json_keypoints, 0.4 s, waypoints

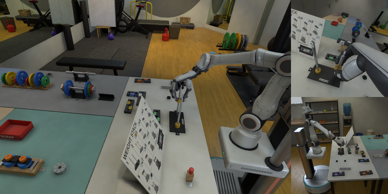R 489 -95 157, 2 37 -93, 100 0 2, 23, tips 20 42 176, 33 85 178, 9 87 178, -14 61 79, -32 60 72. Base. Camera 548 890 807, 14 -82 -56, -98 -18 3
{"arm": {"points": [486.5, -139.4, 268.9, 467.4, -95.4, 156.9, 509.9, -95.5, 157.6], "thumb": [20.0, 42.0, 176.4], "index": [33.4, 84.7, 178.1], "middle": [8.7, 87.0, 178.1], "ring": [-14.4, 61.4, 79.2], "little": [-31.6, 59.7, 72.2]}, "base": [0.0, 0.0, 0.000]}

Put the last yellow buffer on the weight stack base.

{"arm": {"points": [485.6, -138.8, 182.7, 474.4, -95.1, 70.6, 502.0, -95.3, 71.2], "thumb": [21.9, 56.9, 172.5], "index": [32.3, 76.8, 175.7], "middle": [8.8, 80.5, 175.1], "ring": [-14.9, 61.1, 79.6], "little": [-31.0, 59.7, 72.2]}}
